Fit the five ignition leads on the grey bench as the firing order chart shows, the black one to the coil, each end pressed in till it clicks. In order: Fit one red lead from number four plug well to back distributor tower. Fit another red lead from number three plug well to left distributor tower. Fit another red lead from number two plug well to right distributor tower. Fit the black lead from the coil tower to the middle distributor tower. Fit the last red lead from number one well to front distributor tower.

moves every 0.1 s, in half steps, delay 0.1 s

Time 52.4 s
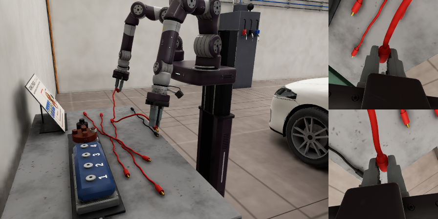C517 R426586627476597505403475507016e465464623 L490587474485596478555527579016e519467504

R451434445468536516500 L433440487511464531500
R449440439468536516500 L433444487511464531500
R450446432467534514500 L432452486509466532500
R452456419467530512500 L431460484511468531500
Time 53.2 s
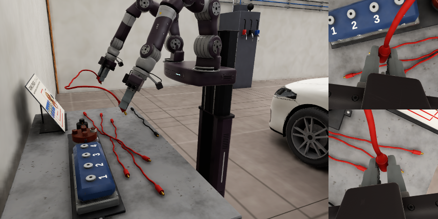C517 R406565593458588477423479560016e470457614 L460568468454586478497523597016e517461506

R492508360472480491500 L455500493514500517500
R496510360473478492500 L459502496513506515500
R499514360475478496500 L459506496513512518500
R498518363476482502500 L457514497511514519500
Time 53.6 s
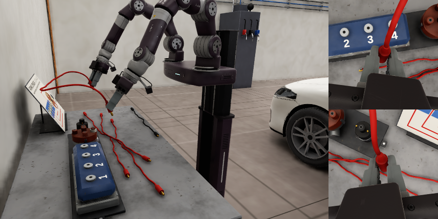C517 R403568563468584456416496554016e462463603 L448569466444582487494511599016e513465501

R498524366477488508500 L455522498509516520500
R497536369476494511500 L454534501507518521500
R494546372477498513500 L454548501506518522500
R496554378477498513500 L454562503507518524500
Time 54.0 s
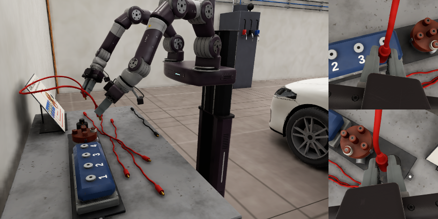C517 R403574533470575440411501545016e459477590 L438574465432573501504503600016e508476493

R498558384479498512500 L453570506506518522500
R499556397481500511500 L460568507505516520500
R501550417483500510500 L467560507504512519500
R502536443487500510500 L479544507501508513500
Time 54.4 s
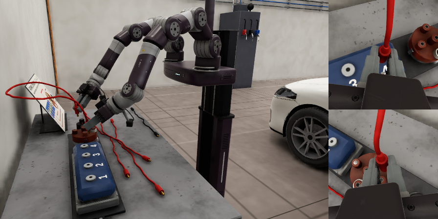C517 R402587507466563430410501544016e460499578 L427588465422561514517499598016e502497486

R502520467492500507500 L490528506498506508500
R504508486495500503500 L497512506
hold
L502498503500500500500
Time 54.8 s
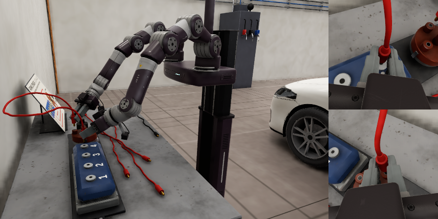C517 R402593498464557426410500544016e461511575 L423596466419555518522500598016e501507485

hold
hold
hold
hold
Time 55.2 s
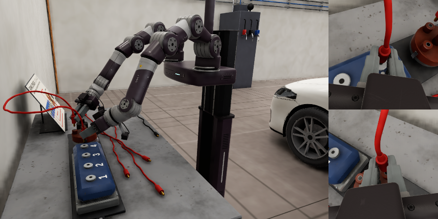C517 R402593498463556426410500544016e461511575 L423596466419555518522500598016e501508485

L503498505
R503498505 L501496506
hold
hold
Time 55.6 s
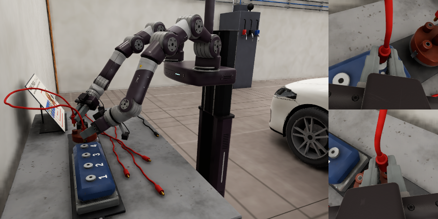C517 R402593498463556426410500544016e461511575 L423596466419555518522500598016e501508485

hold
hold
hold
L502498503
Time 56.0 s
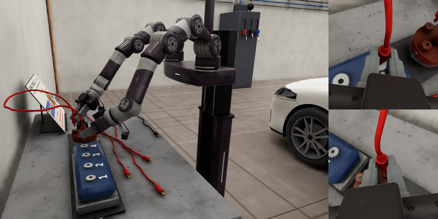C517 R402593498463556426410500544016e461511575 L423596466419555518522500598016e501507485

hold
hold
hold
R501500502 L499500503
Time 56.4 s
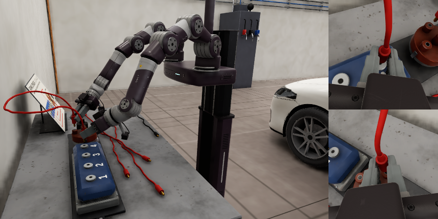C517 R402593498463556426410500544016e461511575 L423596466419555518522500598016e501508485

R501504502498500501500 L498504504
R501508502496500500500 L498506505
R499508503 L500508504
R499508503 L502508503
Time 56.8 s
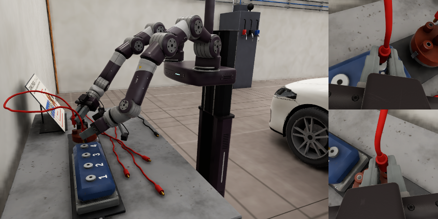C517 R402595498464556425410501544016e461513575 L423597467419555518522500598016e500509485

R502508503 L501508502
R503506501 L501508502
R501508502 L502508503
R502508503 L502508503
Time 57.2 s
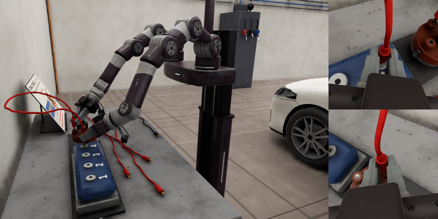C517 R402597498464555425410501544016e461516575 L423599467419555518522500598016e500511485

R502508503 L501508502
R502512503 L502510503
R502514503 L502512503499500498500
R502516503 L501516502
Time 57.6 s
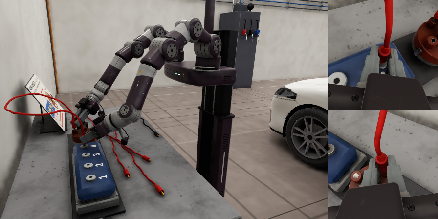C517 R402599498463554425410501544016e461518575 L423601467418555518522501598016e500513484

R501514502 L501514502
R502518503 L502516503
R502522503 L501520502
R502526503 L501524502
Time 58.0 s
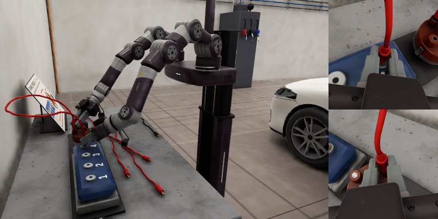C517 R402600498463553424410501544016e461520575 L423602467418554518522501598016e500516484

R502530503 L501528502
R501530502 L501530502
R497502499502500499500 L499502498499500498500
R500502500503500498500 L500502500
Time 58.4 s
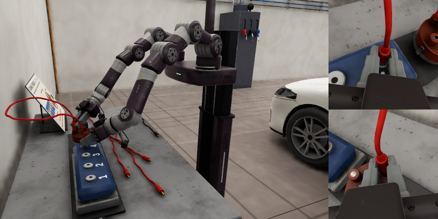C517 R402601498463552423410501544016e461523575 L423604467418554518522501598016e500518484

hold
hold
L500502500499498498500
hold
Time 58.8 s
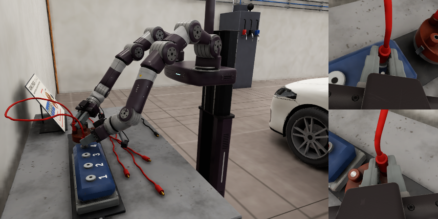C517 R402601498463554424410501544016e461521575 L423604467418554519522501597016e500517484

hold
hold
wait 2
R501500502504500500500 L502500503499500498500
R501500502504500500510 L502498503499500498510
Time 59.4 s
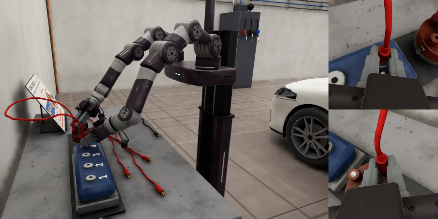C517 R402601498463554424410501544016e461521575 L423604467418555518522500598016e500516484

R501498502502500499509 L504496502499500498508
hold
L502496503
R506496506 L504496502
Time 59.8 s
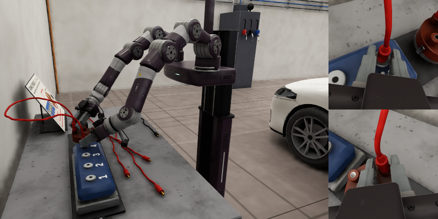C517 R402601498464555425410501544025e460520574 L423604466419556518522500598024e500515484

R510490513 L512488500499500498500
R514482524502500499500 L526480497498500497500
R516474548510502497500 L549476497498500492500
R513470571518506495500 L570476502498500488500
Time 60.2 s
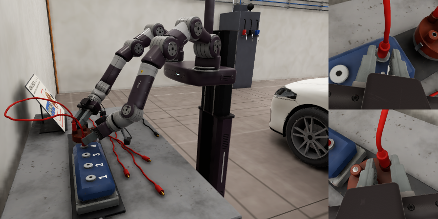C517 R404599502464557426410500544025e461516576 L427601466420558517522501598024e501511484

R506474588526510492500 L582480511495500482500
R496482599533514493503 L586488518492498477503
R488490601538520494500 L579496526491500475500
R482496598542522497500 L571504529491500475500
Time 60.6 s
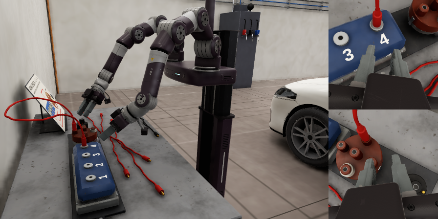C517 R404594521461572443415494552028e462499581 L445597468429569513521502598027e507497484

R479498597547520501500 L566506527488500475500
R478498600549516505500 L563506526487502473500
R478496604548510507500 L559504524484504472500
R476496608548504507503 L555504524484506472503
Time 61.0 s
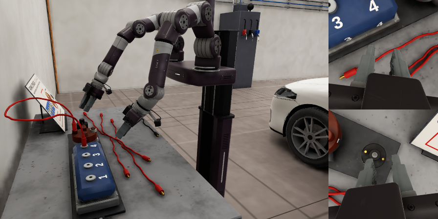C517 R399594542454585475422474557028e463492584 L459599474443582507522507597027e510488489

R473498614547496506500 L549506521484506472500
R469500621548490503500 L542506518482506471500
R466500627547484501500 L536506514480508472500
R462500632546480497500 L532506512480508472500
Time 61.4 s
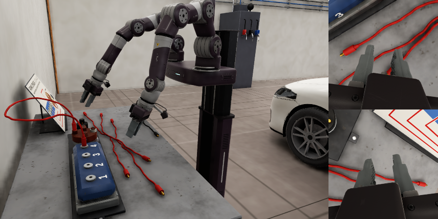C517 R392594567451587502420454539031e461490589 L469600477461592498530515594030e511482495

R459502634544480493500 L529506511480508472500
R455504631543480491500 L528506509480508472500
R456504626542478490500e455516539 L525508507479510471500
R458506620541476488500e457520538 L524508505476512470500
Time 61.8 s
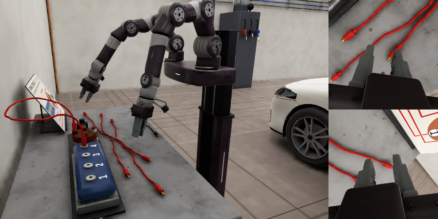C517 R382595595454586522413451510031e453491597 L475602479481597485540521589030e508481502

R463512609540474486500e461528536 L523510503475512468500e486506520
R467518597537472484500 L521514504477514467500
R475524581533470481500 L518520504479518463500
R480534566532470480500 L517522502482520460500
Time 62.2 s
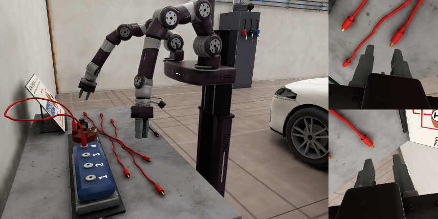C517 R374598617458583536409464478031e444496605 L480605480502595469555524580030e502484508

R485544550531470478500 L516526500485518458500
R488548539528470477500 L516528500488518459500
R493548529524474477500 L514526501493516463500
R497542520519478480500 L513522502495512466500e454544508
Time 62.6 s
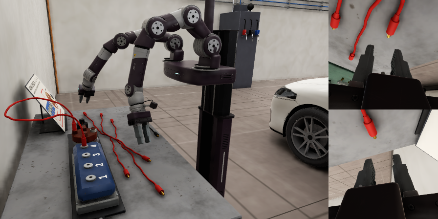C517 R371609628464582545413487453031e439508609 L483611479526587459572511569030e490493511

R500530512513484486500 L510516501496508477500e458534503
R501518506508490493500 L507510501497506486500
R504506502503494498500 L504504500
R503500501502498499500
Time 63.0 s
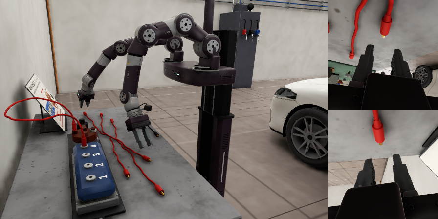C517 R370615630466581548418500443031e438517610 L484614480537581455577500564030e483500512

L502500499500500500500
hold
hold
L503498501
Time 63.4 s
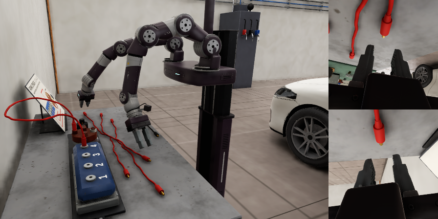C517 R370615630467581548418500443031e438518610 L484614480537581455577500564030e483501513

hold
R503496498
hold
hold
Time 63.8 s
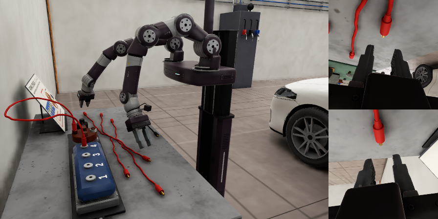C517 R370615630467581548418500443031e438518610 L484614480537581454577500564030e483501513

hold
R503504498502502503500 L502506499496498498500
R505512497506506506500 L502514496492498493500
R505524497510510506500 L502522495487496489500
R502530496511510507500 L501530497485494486500
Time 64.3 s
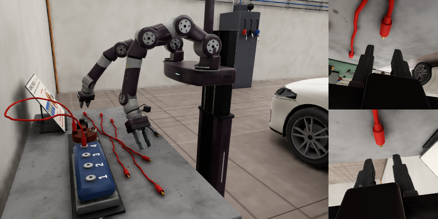C517 R370617629466579550417500444031e439521608 L484616479540578452576500565030e482504513

R505532497508508507500 L502534499487496489500
R505530497507506505500 L502532499492498493500
R504526500 L503528501
R503524501 L503524501
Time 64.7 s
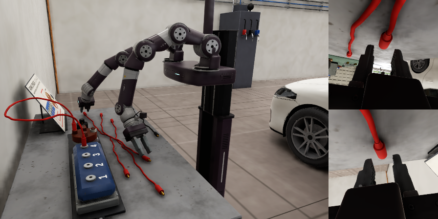C517 R371624629467574558413500450031e442535606 L484623479549570447574500567030e480517516

R503518501 L502518499
R504512500 L502512499
R503504501 L502506499
L503502501500500500500
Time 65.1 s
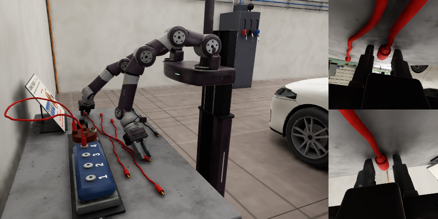C517 R371629629467574559413500450031e444543606 L484627479549570447574500567030e480522516

hold
R503498501500500500469 L502500499500500500470
hold
hold
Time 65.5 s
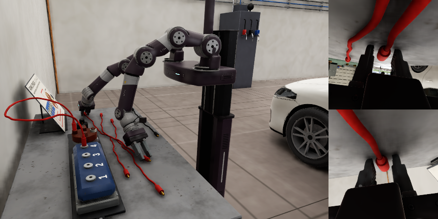C517 R371629629467574559413500450017e445544607 L485627479549569447574499567021e480522516

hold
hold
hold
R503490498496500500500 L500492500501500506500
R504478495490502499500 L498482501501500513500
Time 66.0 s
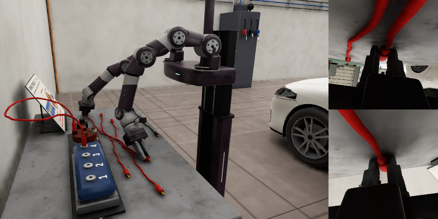C517 R371629629467574558413500450016e445544607 L484627479548570447574500567016e480522516

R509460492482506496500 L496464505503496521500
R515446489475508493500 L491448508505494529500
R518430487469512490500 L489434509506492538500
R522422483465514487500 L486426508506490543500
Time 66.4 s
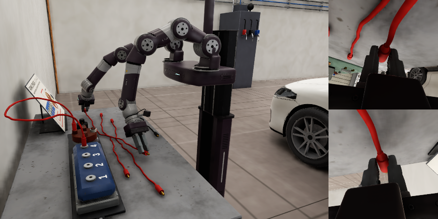C517 R372620627471583548411496454018e440527608 L482619480535579450571513569018e481509515

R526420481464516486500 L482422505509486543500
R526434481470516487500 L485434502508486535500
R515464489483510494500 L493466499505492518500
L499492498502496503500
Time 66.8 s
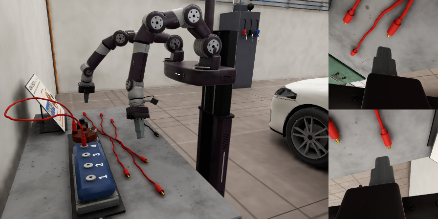C517 R376605623482594530406493466000e438504612 L478604481515588456558528576000e490488514

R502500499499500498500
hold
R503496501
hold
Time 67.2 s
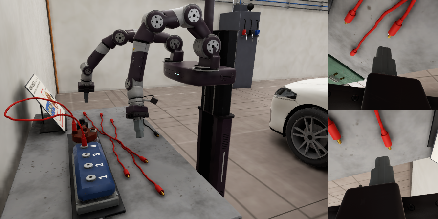C517 R376606623483594529406494466000e438503612 L478604481515589456558528577000e490487514

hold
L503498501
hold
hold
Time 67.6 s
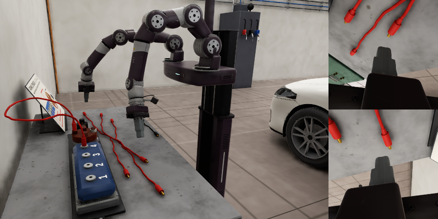C517 R376605623483594529406494466000e438503612 L478604481515589456558528577000e490487514

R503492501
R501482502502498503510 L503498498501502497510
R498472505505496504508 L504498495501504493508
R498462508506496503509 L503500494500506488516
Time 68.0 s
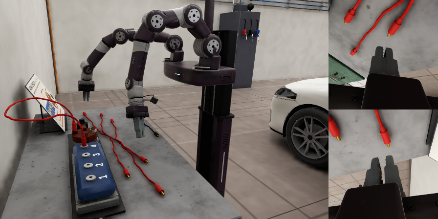C517 R376603623481593530407493465008e438501612 L478604481516589457559527576008e490486514

R495460512511494503500 L504502491499508487500
R492462514513492502516 L503506489500508484511
R488476516514490501500 L505512488503510480500
R487492517516488500500 L508520491504512479500
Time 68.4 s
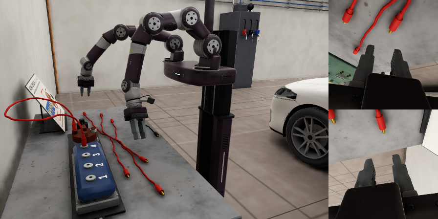C517 R374595626478590536409494459030e439496612 L478605479524586456566519573030e487489512

R484518516516488500500 L512526493503514480500
R486546515517488502500 L513528495504516482500
R488564511515490503500 L512524498505514484500
R492572507512492505500 L508518498502510487503
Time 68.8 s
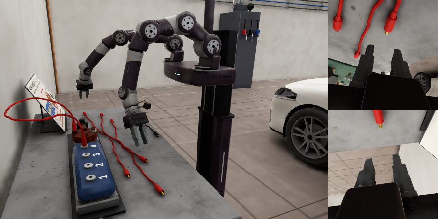C517 R370602629474585545413499451030e438504611 L481611477532584456576505565030e484496511

R498562504509494504500 L506510499501506493500
R499544503505496504500 L504504500500504496500
R503524501502498503500
hold
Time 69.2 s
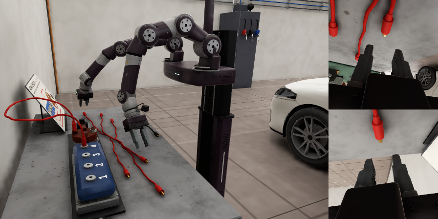C517 R369614630471582549415500448030e438519610 L482613477535582455579500562033e483500511

hold
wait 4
R503498501
L502500499
L502500496
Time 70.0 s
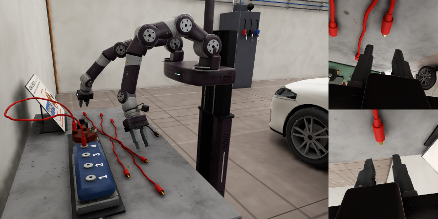C517 R369615630470582549415500447030e438520610 L481613477535582455579500562033e483500511

L503498498
hold
hold
R503508498500502500500 L503510501
R506522494500506500500 L502524499
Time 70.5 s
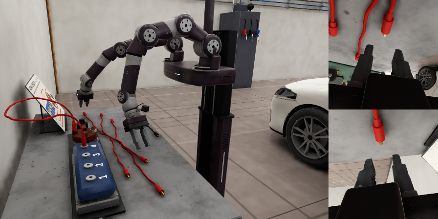C517 R369615630470582549415500447030e438520610 L482613477535582455579500562033e483500511

R507536492501508502500 L502538499
R505542493501506502500 L503544501500498500500
R504540495 L501542502
R503532498 L501534502
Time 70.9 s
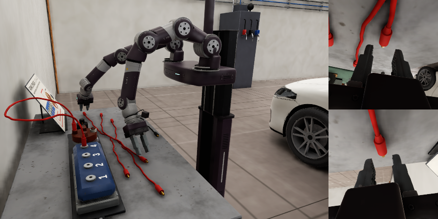C517 R370623629472582550412500452030e440531609 L482621477536582455578500562033e482508510

R503524501 L503524501
R503514501 L502514499
R503504501 L500506500
hold
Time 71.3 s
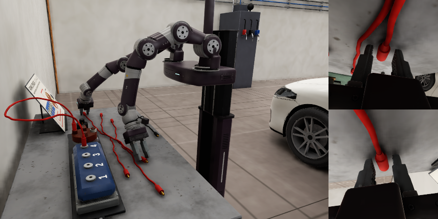C517 R370629629473582550412500452030e443542609 L482627477536582455578500563033e482514510

R504498500
R504498500500502500470 L503498501500500500467
hold
hold
